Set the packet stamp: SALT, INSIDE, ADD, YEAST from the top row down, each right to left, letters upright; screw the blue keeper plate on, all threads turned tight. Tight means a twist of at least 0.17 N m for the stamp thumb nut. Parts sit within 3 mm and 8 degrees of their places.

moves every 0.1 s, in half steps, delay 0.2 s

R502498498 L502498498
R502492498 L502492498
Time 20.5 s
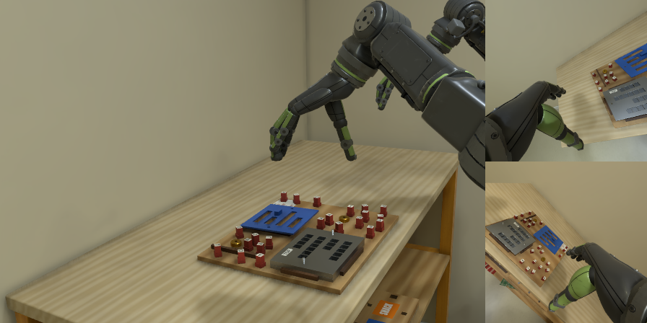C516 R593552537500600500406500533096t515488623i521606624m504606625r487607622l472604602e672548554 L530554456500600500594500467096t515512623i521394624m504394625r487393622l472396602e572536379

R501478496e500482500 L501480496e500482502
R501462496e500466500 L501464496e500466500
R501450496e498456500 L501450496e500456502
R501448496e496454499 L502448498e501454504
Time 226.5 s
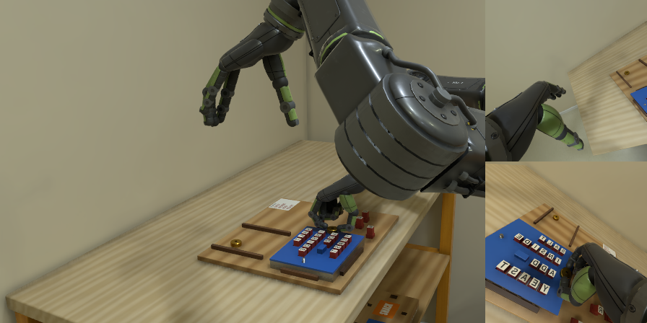C516 R546617515493599489422502563010t517529607i518564607m507543568r490540560l479540554e602551569 L505534436500600500591500459096t515512623i521394624m504394625r487393622l472396602e536526360

R502498500494586489500t501510495i501491497r500501499
R502498498497560492500t500504498i500497499m500500501r500500501l500500501
Rt500499500i501501501
R502500500503474504500t500496501i500503500e510488510
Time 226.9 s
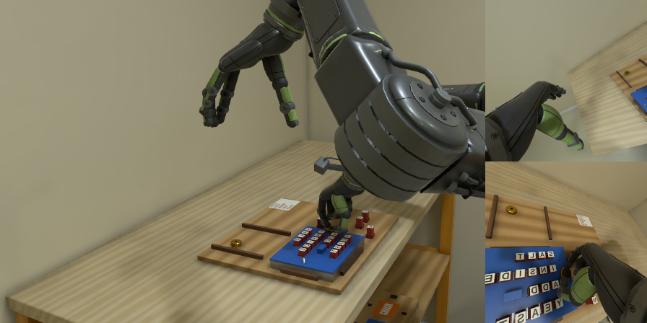C516 R546617515493599489470509595010t517529607i518563606m507543565r490541558l479540552e592555562 L505534435500600500591500459096t515512623i521394624m504394625r487393622l472396602e536526360

R502500500506430509500i500504500
R502498502506412511500t500497500
R502498502506410511500m500500502r500500501l500500501e563476546
R502498502506412511500t500500499m500500504r500500502l500499503
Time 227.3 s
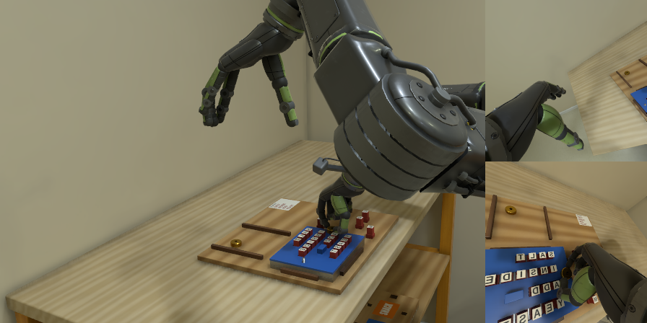C516 R546617515493599490457506590014t517526608i518566607m507543566r490540559l479540553e594553563 L504534435500600500591500459096t515512623i521394624m504394625r487393622l472396602e536525360

R502496502506412511500t500500499i499501501m500500506l500499504
R500496502506410511500r500500502l500499504e578484539
R500498502506410511500t501506500i500496501m499500504r500500505l500500504
R500498502506410511500t501505500e554466519
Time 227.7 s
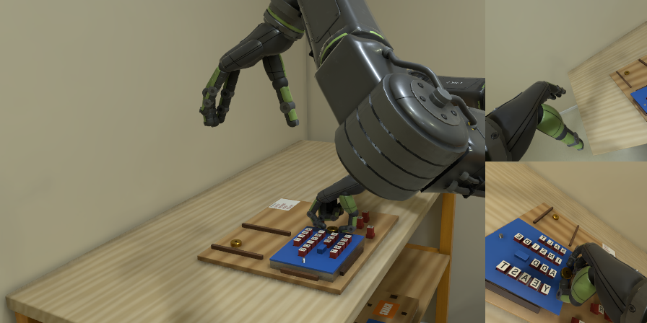C516 R546617515493599490409498542015t517525607i518568607m507543570r491540561l478539556e609549573 L505534435500600500591500459096t515512623i521394624m504394625r487393622l472396602e536526360

R502498500506416509500i500495500
R500496500503444508500t500498499i500499499
Rt500502498i501495498m500500499r499500499l501500499
R502500500497528496500t500508496i502491495m501500497r500500497l501500497
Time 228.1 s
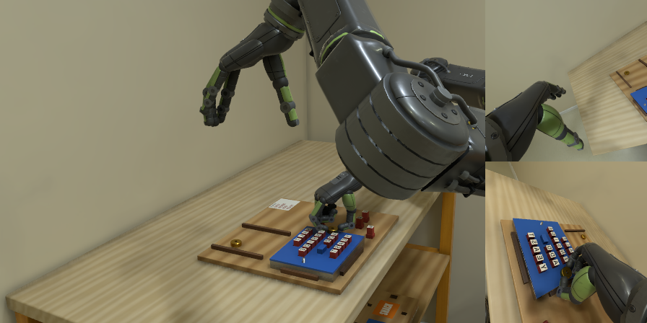C516 R546617515492599490405489471010t518529607i517565608m506543574r491540566l478539560e621540577 L505534436500600500591500459096t515512623i521394624m504394625r487393622l472396602e536525360

R502500500494570491500t501511495i502489494e486546498
R502498502492588491500m500500497r500500497
R502498502492592491500t502512495i502488495m500500497r500500497l501500497e441528476
R502498500492592489500m500500497
